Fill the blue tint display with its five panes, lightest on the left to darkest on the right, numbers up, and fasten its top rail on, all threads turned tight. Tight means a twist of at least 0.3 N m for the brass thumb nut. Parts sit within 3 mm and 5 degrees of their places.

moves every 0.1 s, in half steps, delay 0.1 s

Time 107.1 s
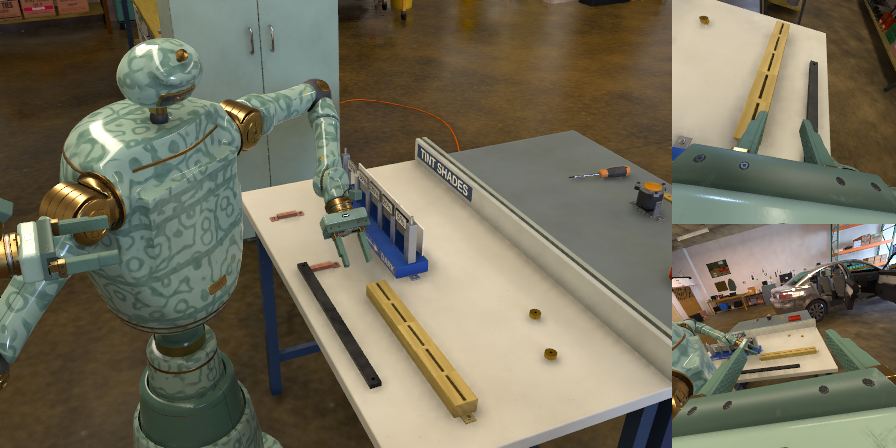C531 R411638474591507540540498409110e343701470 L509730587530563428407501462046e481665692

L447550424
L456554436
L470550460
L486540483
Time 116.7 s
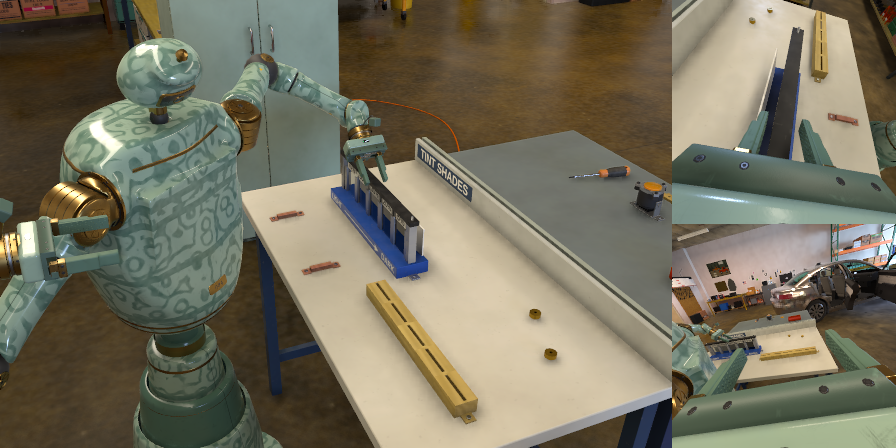C531 R411638474591507540540498409110e343701470 L525713672530563429408501462044e444646705

L498476500
L500488500
hold
hold
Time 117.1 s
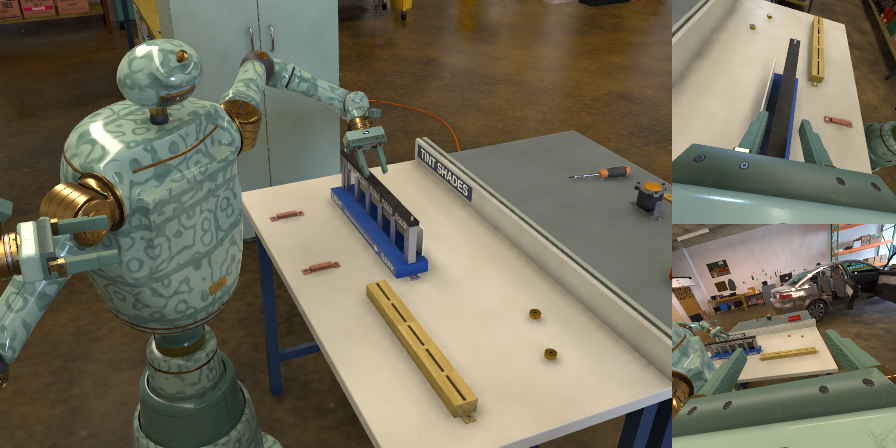C531 R411638474591507540540498409110e343701470 L525709672530563429407501462044e443645704

hold
hold
B501499500
B504498500
B508496500
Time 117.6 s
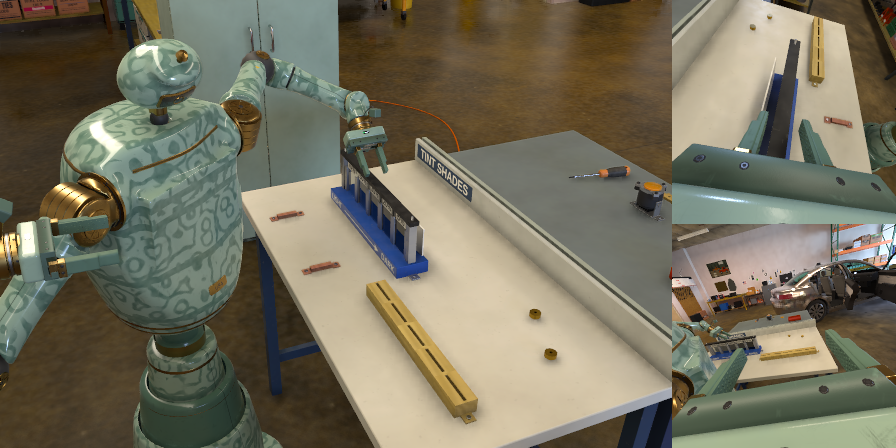C531 R411638474591507540540497409110e343701470 L525709672530563428407501462044e444645704

B512493500
B516490499
L500498498 B521488499
B524486499
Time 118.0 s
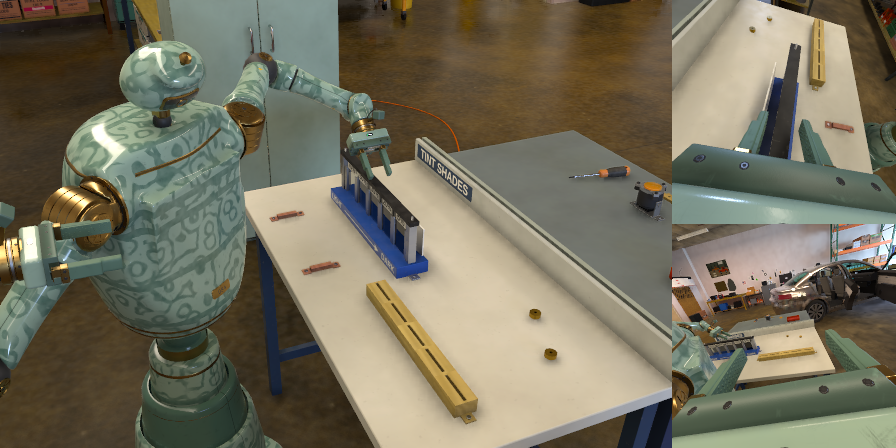C531 R414638468591507540540497408110e347701463 L528709666530563428407501462044e448645697

B527485500
B530483500
B533481499
B535480499
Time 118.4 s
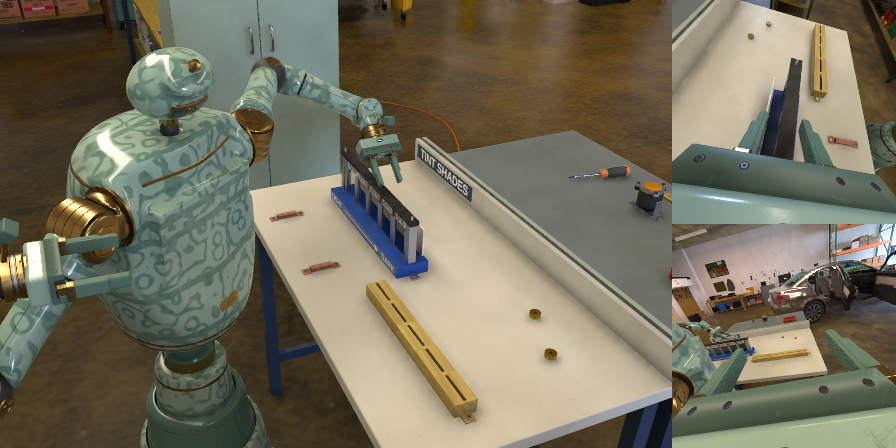C531 R420638458591507540540498408110e352701454 L534709656530563428407501462044e453645688

B537479499
B539478499
B539477499
B540477499
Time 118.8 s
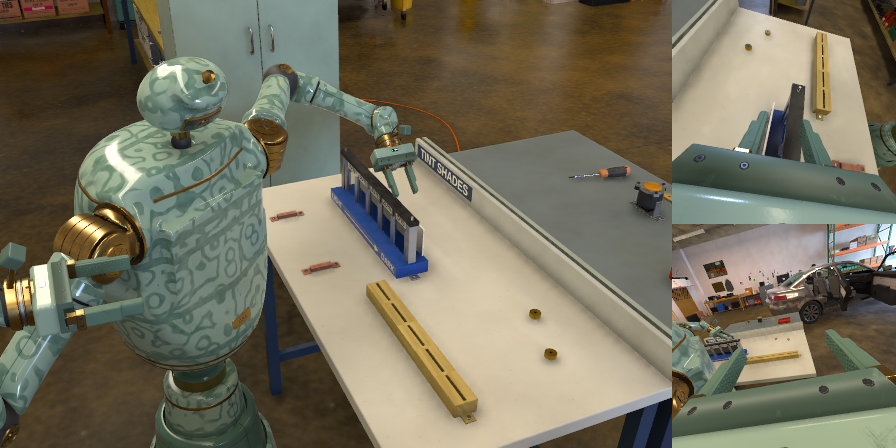C531 R430638440592507540540498408110e363701434 L545709637530563428407501463044e465645668

B540477499
B539477499
B538478499
B537479499
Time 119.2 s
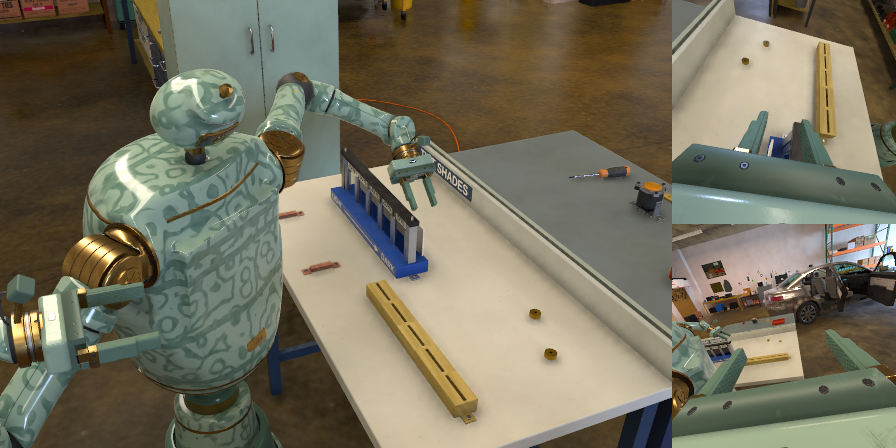C531 R439638423592507539540498408110e372701418 L555709620529563428407501463044e475645651

B535480499
B532482499
B529483499
B527485500
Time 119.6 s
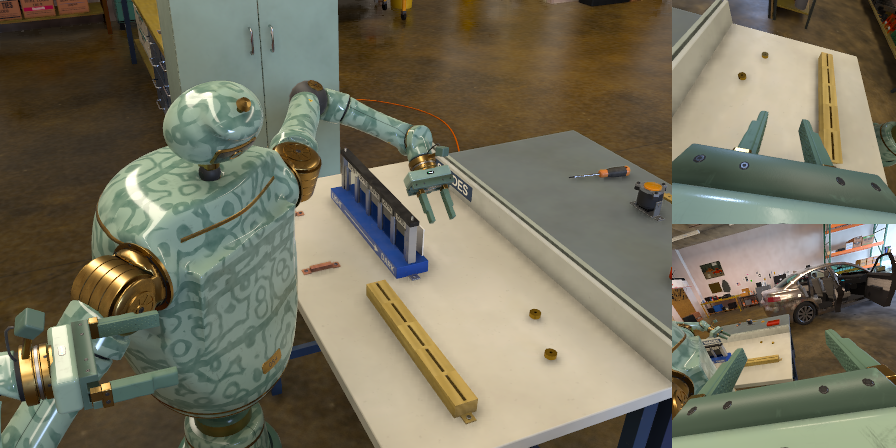C531 R446638410592507539539498408110e378701407 L563709606529563428407501463044e481645640

B523487500
B519489500
B515491499
B512493499
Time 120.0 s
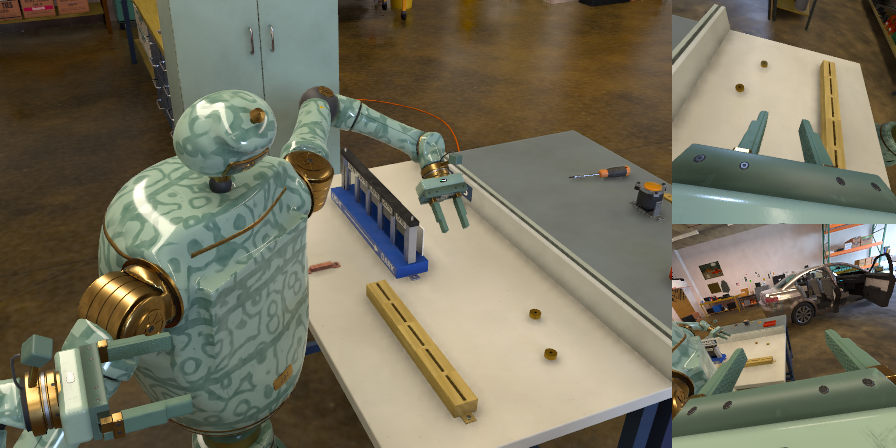C531 R452638399592507539539498408110e385701395 L569709595529563428407501463044e488645628

B508496500
hold
hold
hold
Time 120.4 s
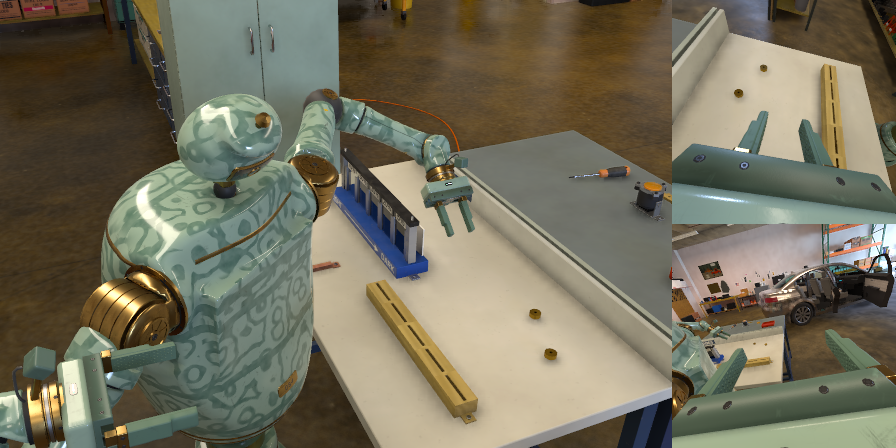C531 R454638396592507539539498408110e386701393 L571709593529563428407501463044e489645626

hold
hold
hold
hold
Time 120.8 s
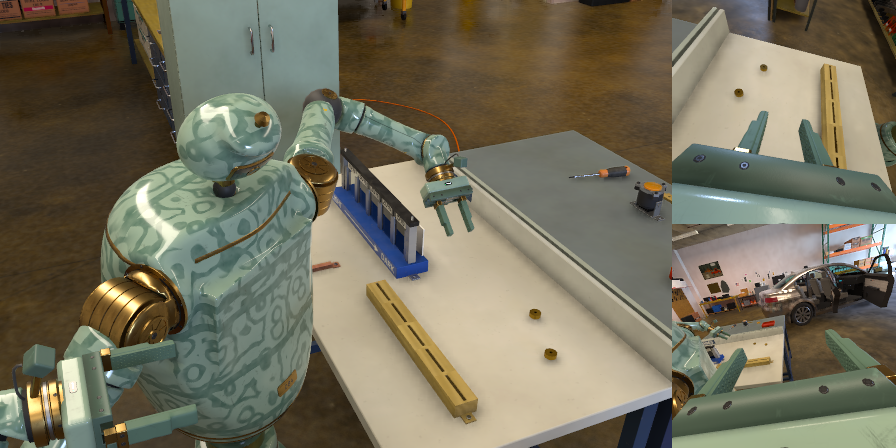C531 R454638396592507539539498408110e386701393 L570709593529563428407501463044e489645626

hold
hold
hold
Le496508501
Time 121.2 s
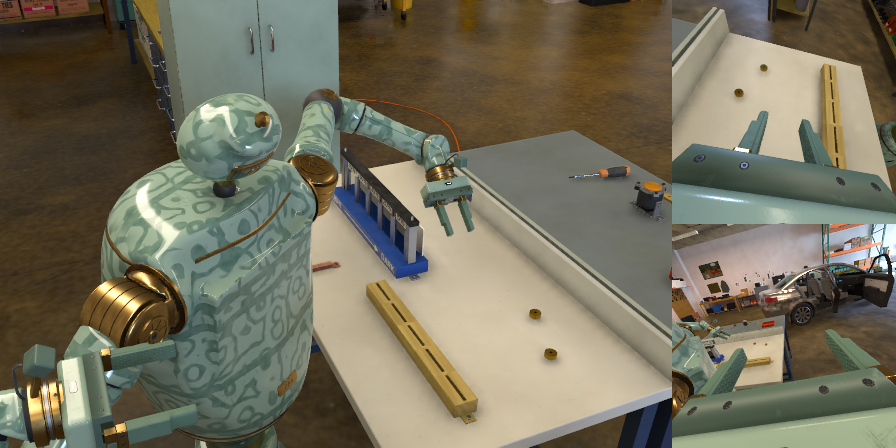C531 R454638396592507539539498408110e386701393 L570709593529563428407501463044e489645626

Le486524503
L500498502e482536504
Le484542504
Le484544502
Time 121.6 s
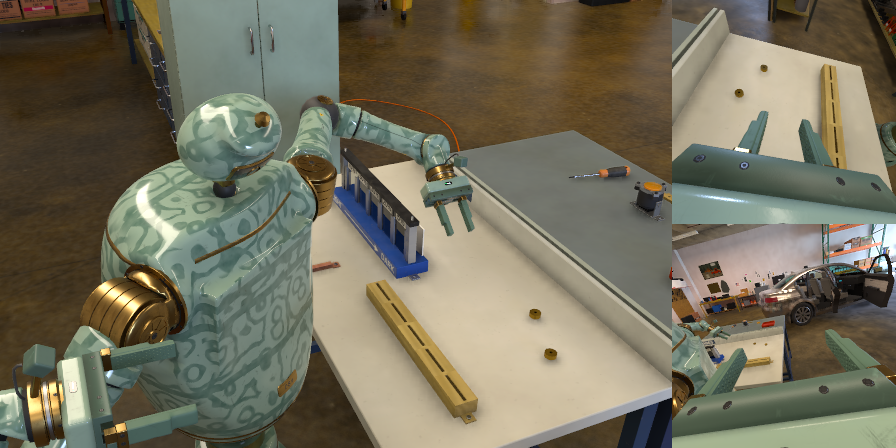C531 R454638396592507539539498408110e386701393 L570709593529563428407501463044e487649627

L500500500502500500503e488544501
L505502495504496501500e492528500
L513506487507488503500e494512499
L527516473512474506500e500494500
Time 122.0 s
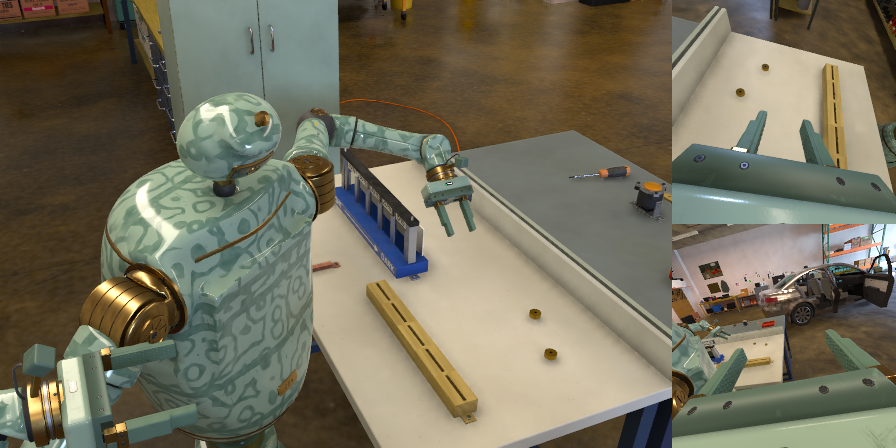C531 R454638397592507539539498408110e386702393 L572710592531565431408501460047e485658627

L542524459518460508500e516474500
L548528452521452512500e531460499
L548526450520450514500
L544526451518452514500
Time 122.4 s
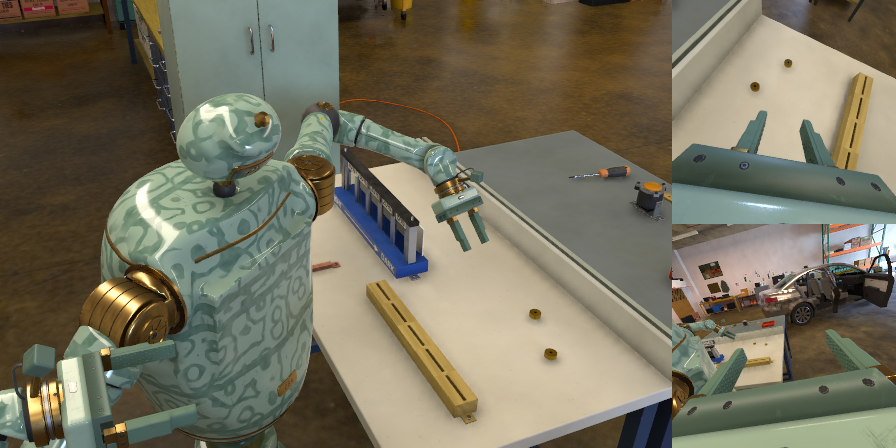C531 R454638396592507539539498408110e386702393 L581715583544576452425501433047e491651626

L544528449516452517500
L543530447515450519500e590500481
L547532446513446520500
L554532442513440522500
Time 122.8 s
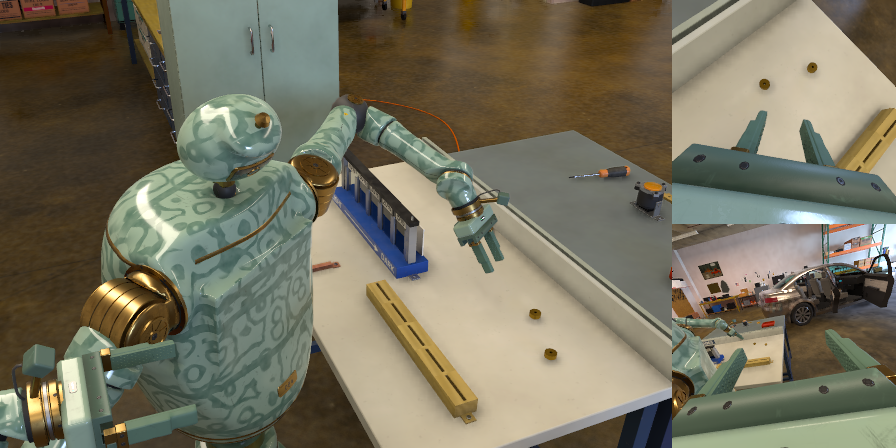C531 R454638396592507539539498408110e386701393 L591721571545587477453501412047e511649622

L555540438510436526500
L554542432509436529500
L550544431505436532500
L547546430501436533500
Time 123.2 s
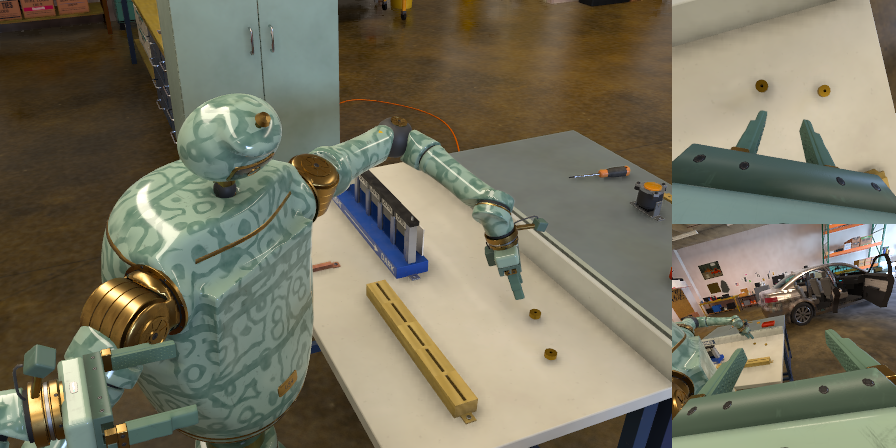C531 R454638396592507539539498408110e386701393 L602730557530596500498500400047e536660606

L547544428497438531500
L546544426493438530500
L541546431492444527500
L532550443492454520500
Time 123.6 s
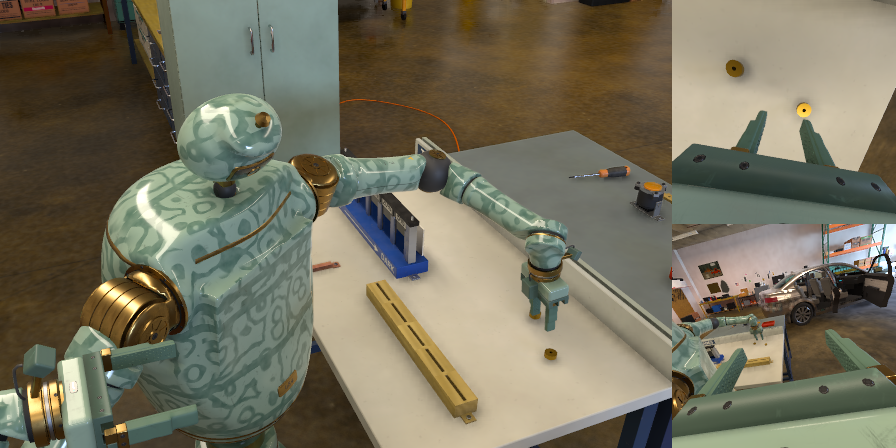C531 R454638396592507539539498408110e386701393 L612740542506600503541500409047e553670583

L520548463493470512500
L510538481495486505500
L503526495
L500512502
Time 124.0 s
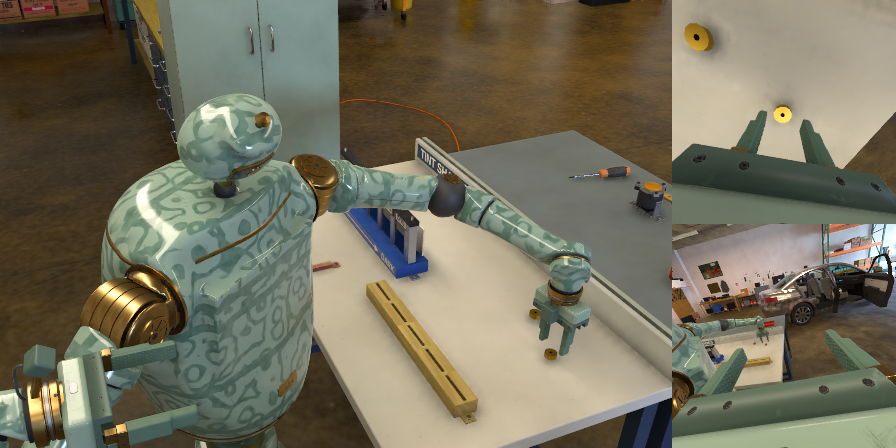C531 R454638396592507539539498408110e386701393 L615748537500600500553500415047e555675572

hold
hold
hold
hold
L496512501500498500500
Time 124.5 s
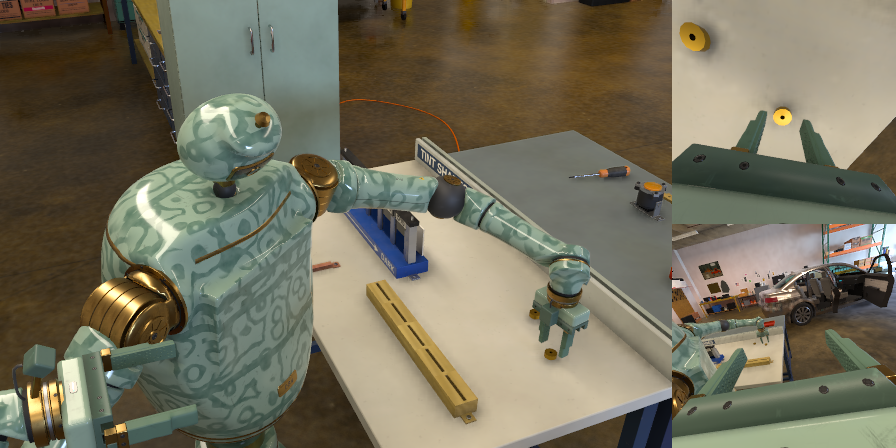C531 R454638396592507539539498408110e386701393 L615749537500600500553500415047e555675573

L494522501498498500500
L496528501
L498524500
L498514500
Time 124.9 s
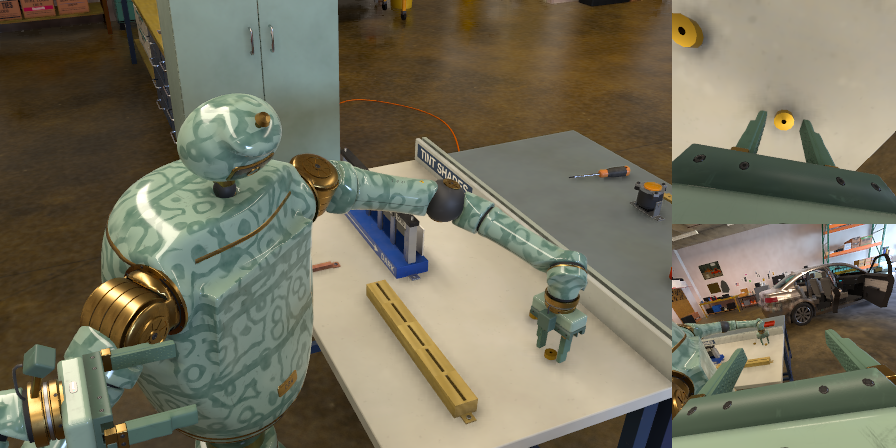C531 R454638396592507539539498408110e386701393 L614754537500600500553500416047e555678572

hold
L500500500
L500500500500500500460
L500500500500500500460
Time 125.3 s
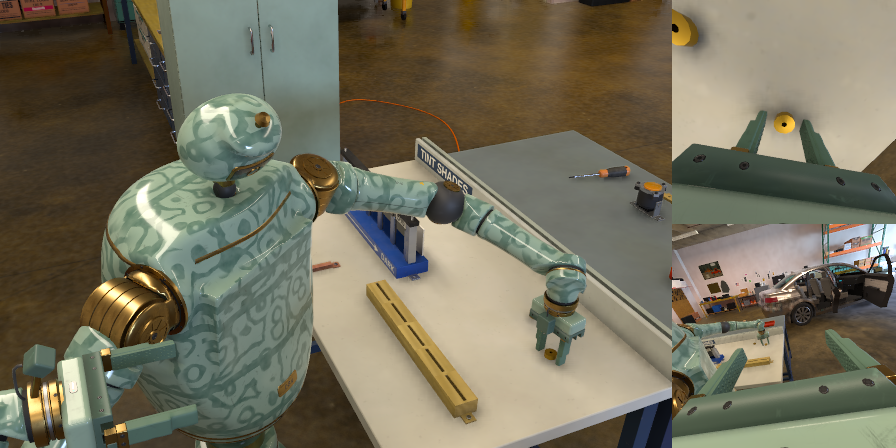C531 R454638396592507539539498408110e386701393 L614755537500600500553500416030e555678571

L500498500500500500470
hold
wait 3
Le496512501
Le492524500
